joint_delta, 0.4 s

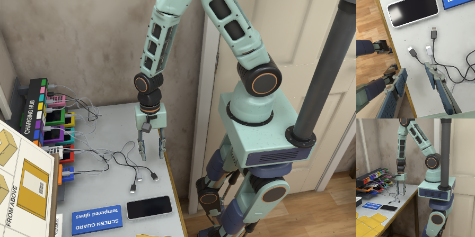R joints 2 29 -8 137 39 19 -138, 345 -13 77, 0 14 -99, 100 2 0, 47. Torso joints 434. Base. Camera 416 746 929, -15 -73 -67, -98 17 3

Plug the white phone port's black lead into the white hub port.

R496523523490490487464477 B500500500
